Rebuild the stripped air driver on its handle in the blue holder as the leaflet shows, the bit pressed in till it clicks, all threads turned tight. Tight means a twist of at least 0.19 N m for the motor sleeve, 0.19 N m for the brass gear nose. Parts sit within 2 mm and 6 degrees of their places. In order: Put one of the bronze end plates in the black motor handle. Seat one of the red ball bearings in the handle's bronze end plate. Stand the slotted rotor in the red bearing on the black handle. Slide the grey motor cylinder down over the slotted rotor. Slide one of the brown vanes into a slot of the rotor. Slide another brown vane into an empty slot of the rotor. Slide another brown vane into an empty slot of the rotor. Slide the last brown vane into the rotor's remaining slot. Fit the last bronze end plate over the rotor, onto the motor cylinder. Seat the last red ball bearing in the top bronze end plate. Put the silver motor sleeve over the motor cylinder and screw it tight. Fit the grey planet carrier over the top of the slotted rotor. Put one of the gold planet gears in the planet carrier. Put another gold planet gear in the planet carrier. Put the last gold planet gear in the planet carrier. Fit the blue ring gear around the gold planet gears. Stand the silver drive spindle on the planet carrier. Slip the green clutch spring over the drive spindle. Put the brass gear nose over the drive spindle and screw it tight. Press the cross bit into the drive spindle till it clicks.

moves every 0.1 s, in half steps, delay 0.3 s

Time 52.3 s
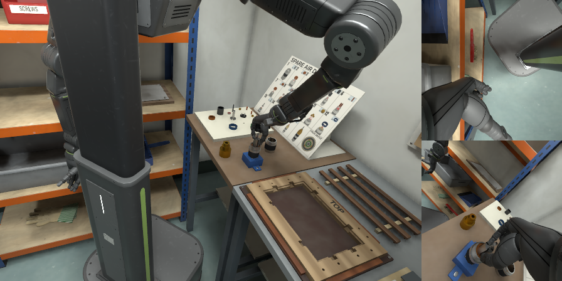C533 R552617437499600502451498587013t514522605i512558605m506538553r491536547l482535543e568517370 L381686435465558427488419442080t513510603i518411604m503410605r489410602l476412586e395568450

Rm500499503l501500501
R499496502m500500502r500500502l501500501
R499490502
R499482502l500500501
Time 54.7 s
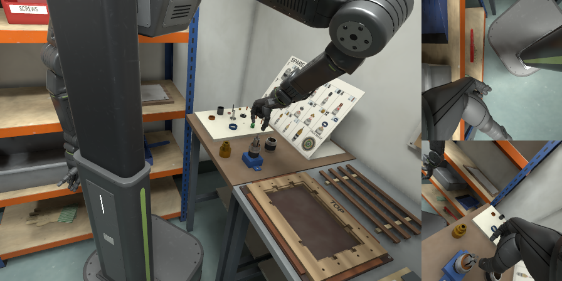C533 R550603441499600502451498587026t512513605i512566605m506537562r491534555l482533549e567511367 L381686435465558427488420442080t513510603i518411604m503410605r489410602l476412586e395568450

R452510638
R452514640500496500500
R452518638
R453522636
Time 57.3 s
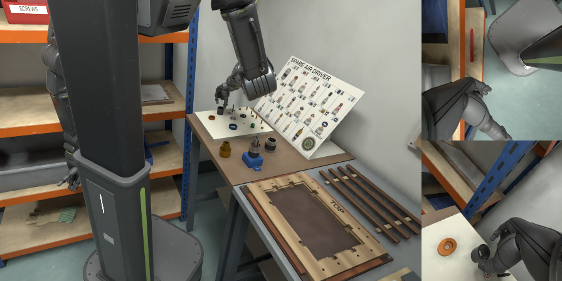C533 R524627520500600499446501584027t512512605i512567605m506537562r491534555l482533549e541564431 L381686435465558427488419442080t513510603i518411604m503410605r489410602l476412586e395568450

R501508498
R501516496
R501522496502500501500
R501522496
R501518498
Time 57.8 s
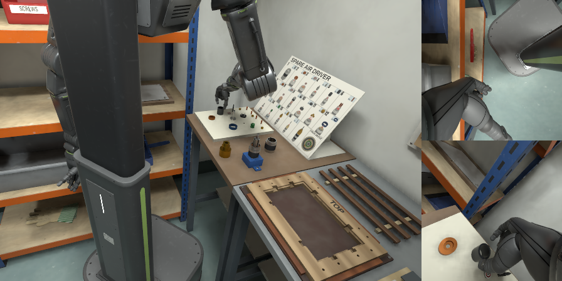C533 R525627520500600499446501584027t512512605i512567605m506537562r491534555l482533549e541564431 L381686435465558427488419442080t513510603i518411604m503410605r489410602l476412586e395568450

R499514497
hold
hold
hold
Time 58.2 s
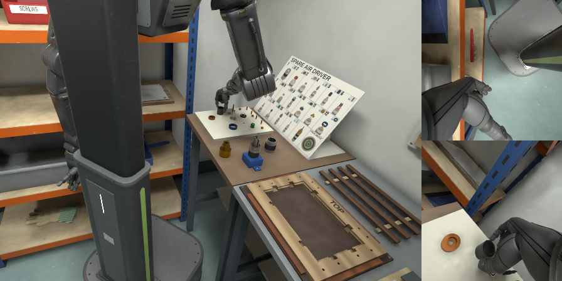C533 R525631519500600500446500584027t512512605i512567605m506537562r491534555l482533549e540564431 L381686435465558427488419442080t513510603i518411604m503410605r489410602l476412586e395568450

hold
Rt500506500i500495500l501499501
hold
Rt500506500i500495500
Rt500505500i500495500
Rt500505500i500495500
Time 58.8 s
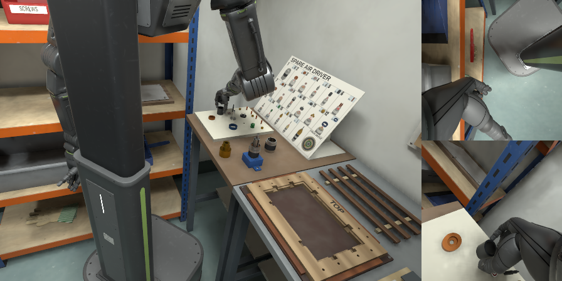C533 R525632519500600500446500584025t513513605i512566605m506537562r491534555l482533550e539565431 L381686435465558427488419442080t513510603i518411604m503410605r489410602l476412586e395568450

Rt500505500i500495500
Rt500504499
Rt501510497i502490497m500500499r500500498l500500498
Rt501516495i502484495m500500497
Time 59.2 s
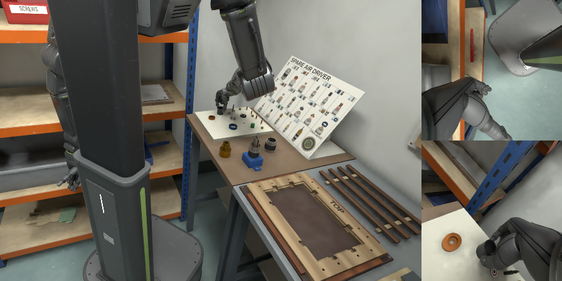C533 R525632519500600500446500584016t513520605i512560606m506537562r491534555l482533550e539565431 L381686435465558427488419442080t513510603i518411604m503410605r489410602l476412586e395568450

Rt501517495i502484495r500500497l501500498
R500494500m500500497l501500498
R501484498i503484496m500500497r500500498
R502470494500496500500r500500498l500500498
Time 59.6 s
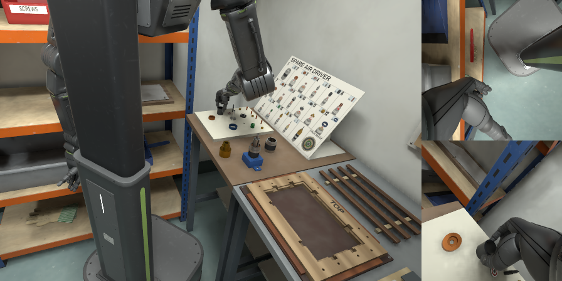C533 R525632519500600500446500584014t513521604i512558605m506537560r491534554l482533549e539565431 L381686435465558427488419442080t513510603i518411604m503410605r489410602l476412586e395568450

R502454486500490500500m500500497r500500498l500500498
R508442473500486500500
R514432454500480500500t503516495m500500498r500500498l500501498
R522430431499476502500m500500498r500501498
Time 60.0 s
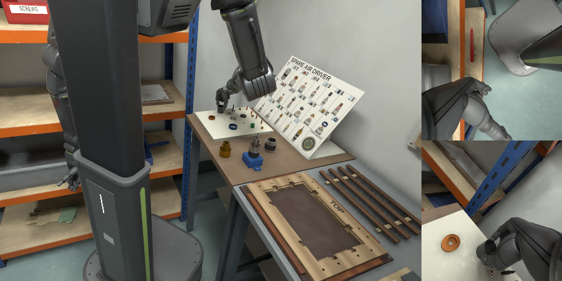C533 R525630519500600500446500584013t512521604i513558605m506537557r492533552l483533547e540564430 L381686435465558427488419442080t513510603i518411604m503410605r489410602l476412586e395568450

R528430410499472502500
R533436395499472502500e556468415
R536442388497470501500t501516496m500501499r500501499l500501499
R537450384497470501500
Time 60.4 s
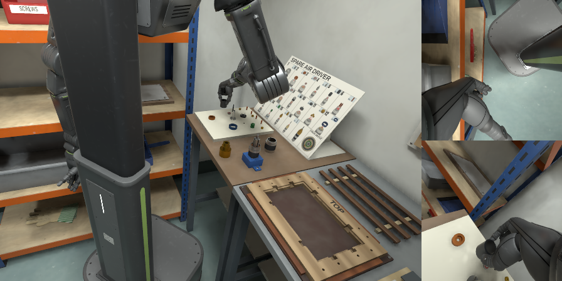C533 R527618511500600500436500577013t513522604i513558605m506537554r492534549l482534544e547562424 L381686435465558427488419442080t513510603i518411604m503410605r489410602l476412586e395568450

R538456380497468501500
R539460378497468501500
R539464376497468501500t502516496r500501499
R539468376497468501500
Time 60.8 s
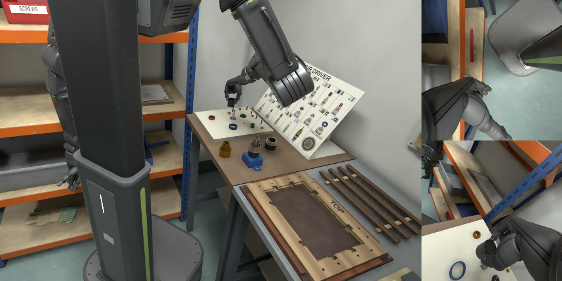C533 R534608493500600500424500565013t513522604i513558605m506538553r492535548l482535543e557556409 L381686435465558427488419442080t513510603i518411604m503410605r489410602l476412586e395568450

R539474376497470501500
R539478376497470501500
R540482374497470501500
R541488377497470501500
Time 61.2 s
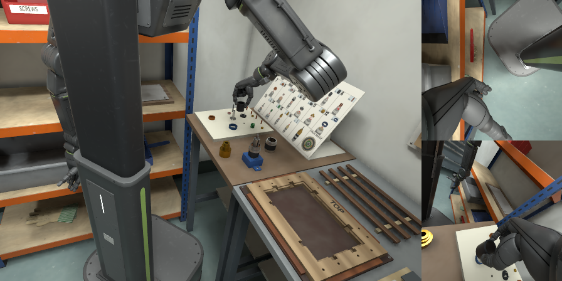C533 R540602472500600500413500550014t513522604i513558605m506538553r492536547l482535543e565544393 L381686435465558427488419442080t513510603i518411604m503410605r489410602l476412586e395568450

R537496382497470501500
R535508398497474501500
R526524418497478501500
R517534447498484499500
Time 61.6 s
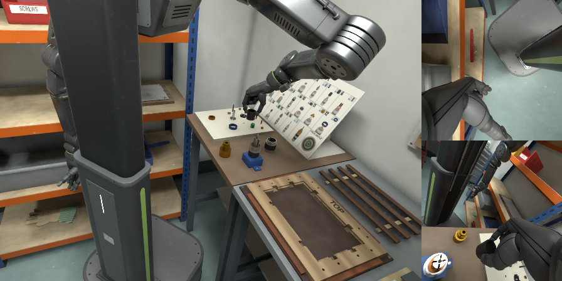C533 R547600451500600499406500534014t513522604i513558605m506538553r492536547l482535543e571526381 L381686435465558427488419442080t513510603i518411604m503410605r489410602l476412586e395568450

R509540471
R504532489
R501520498
hold
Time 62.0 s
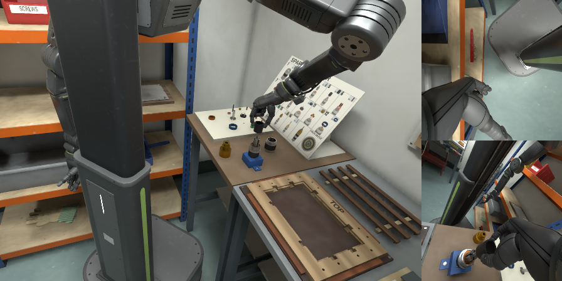C533 R551604438499600499403500523014t513522604i513558605m506538553r492536547l482535543e574515378 L381686435465558427488419442080t513510603i518411604m503410605r489410602l476412586e395568450

hold
hold
Rt503516495
hold
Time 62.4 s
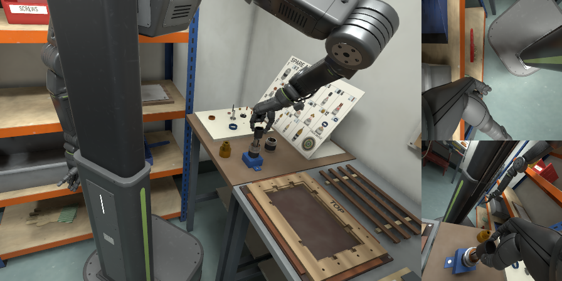C533 R552607437500600498402500522014t513522604i513558605m506538553r492536547l482535543e572519377 L381686435465558427488419442080t513510603i518411604m503410605r489410602l476412586e395568450

R497498501
R497498503
hold
hold
hold
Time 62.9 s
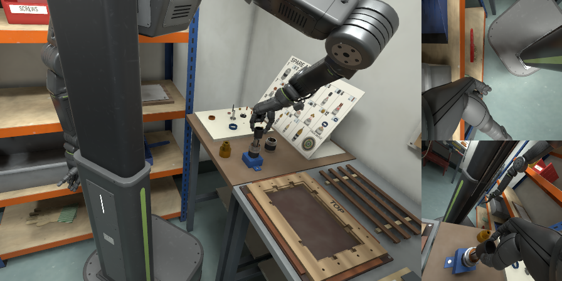C533 R552607437500600498402500522013t514522604i513558605m506538553r492536547l482535543e572519377 L381686435465558427488419442080t513510603i518411604m503410605r489410602l476412586e395568450

R500502500502500501500
R500504500506500502500
R500506500508500502500
R498506499508500502500
R498506499
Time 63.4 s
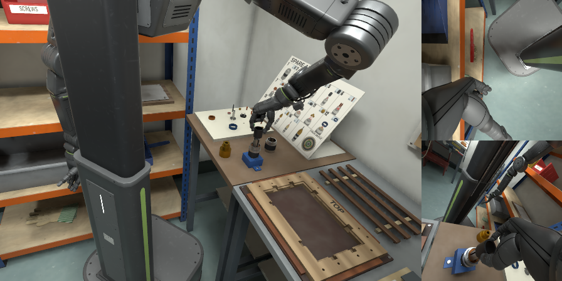C533 R552607437500600499402500522013t514522604i513558605m506538553r492536547l482535543e572519377 L381686435465558427488419442080t513510603i518411604m503410605r489410602l476412586e395568450

R498508499
R499508502
R499508502
R499506502
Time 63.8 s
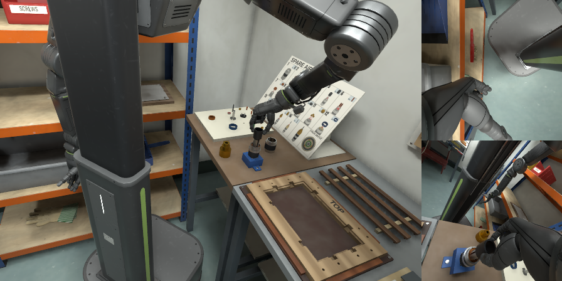C533 R552608437498600502402498522013t514522604i513558605m506538553r492536547l482535543e571519377 L381686435465558427488419442080t513510603i518411604m503410605r489410602l476412586e395568450

R498506499t501515496i502483495
hold
hold
hold
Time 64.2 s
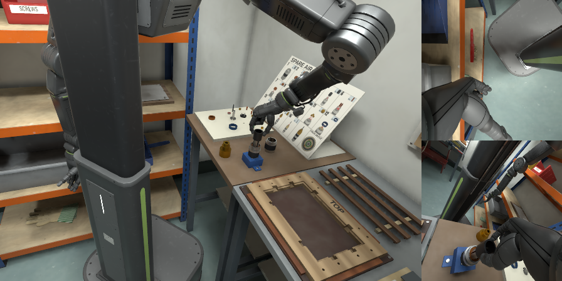C533 R552610437498600503402498522013t514522604i513558605m506538553r492536547l482535543e571521377 L381686435465558427488419442080t513510603i518411604m503410605r489410602l476412586e395568450

R497504501
R497508501
R497512501
R499514502
R497516501
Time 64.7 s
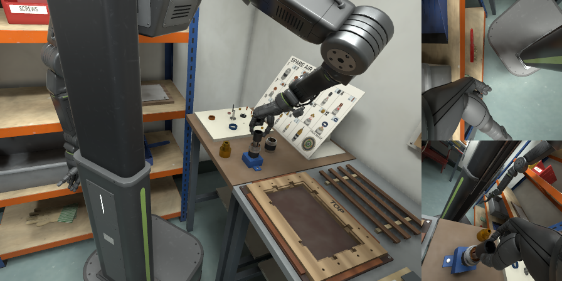C533 R552611437498600503402498522014t514522604i514558605m506538553r492536547l482535543e570522377 L381686435465558427488419442080t513510603i518411604m503410605r489410602l476412586e395568450

R497518501
R498516499
R498514499
R498512499
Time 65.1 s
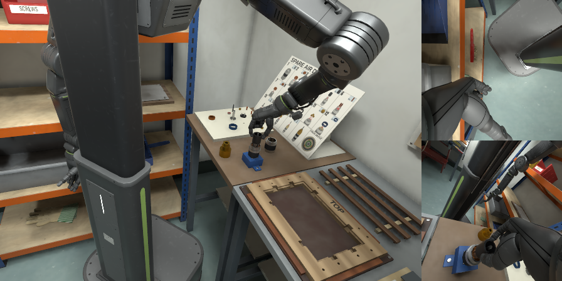C533 R552613437498600503402497522014t514522604i514558605m506538553r492536547l482535543e569524377 L381686435465558427488419442080t513510603i518411604m503410605r489410602l476412586e395568450

R499510502
hold
hold
hold
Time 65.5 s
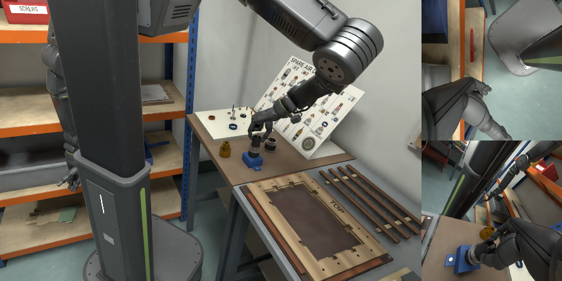C533 R551616437498600503402497522014t514522604i514558605m506538553r492536547l482535543e568527377 L381686435465558427488419442080t513510603i518411604m503410605r489410602l476412586e395568450

hold
Rt500508498i500491498
Rt499500500i500499500
Rt500499500i500501500
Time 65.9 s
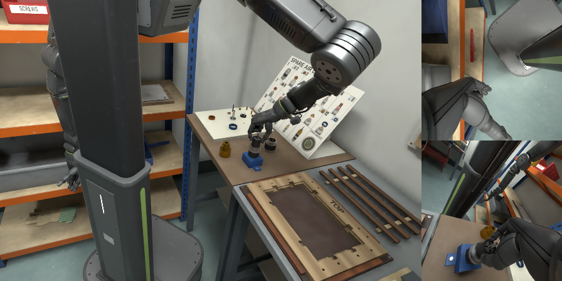C533 R552617437498600503402498522014t514522604i514558605m506538553r492536547l482535543e568528377 L381686435465558427488419442080t513510603i518411604m503410605r489410602l476412586e395568450

Rt500499500i501502500
Rt500498500i500502500
Rt500498500i500502500
R498500499t500495500i500504500m500499503r500500502l500500501
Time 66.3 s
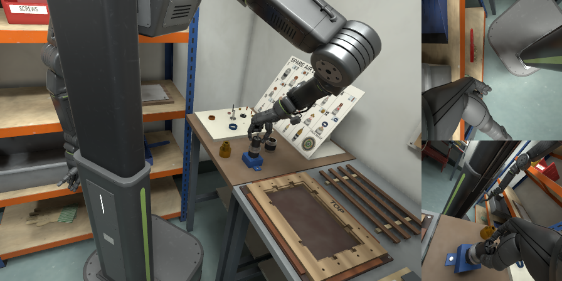C533 R552617437498600503402498522016t514520605i513560606m506538553r492536547l482535543e568528377 L381686435465558427488419442080t513510603i518411604m503410605r489410602l476412586e395568450

Rt499496500m500498506r500499503l500499504
Ri499502500m500498506r500498504
Rm499500505r500499505l500499502
Rm499501504r500500503l500500501
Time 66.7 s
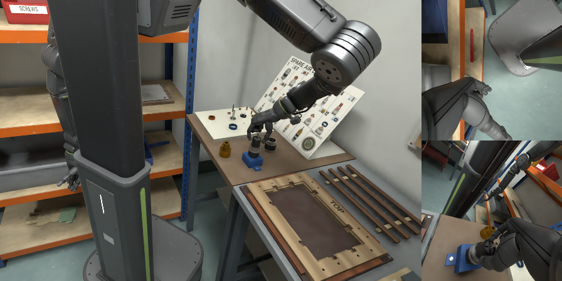C533 R552617437498600503402498522020t514517605i513562606m506538553r492536548l482535543e568528377 L381686435465558427488419442080t513510603i518411604m503410605r489410602l476412586e395568450

Rr500501503l500500501
R499496502m500500502r500500502
R499490502l500500501
R499482502r500499501l501499503
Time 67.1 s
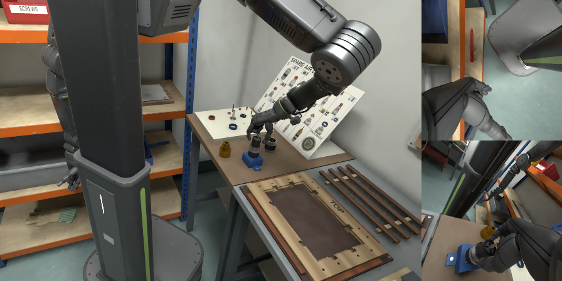C533 R552617437498600503402498522023t513515605i513564606m505537561r492534553l481534547e568528377 L381686435465558427488419442080t513510603i518411604m503410605r489410602l476412586e395568450

R498476499l501499502
R498468499
R498462499
R497458501
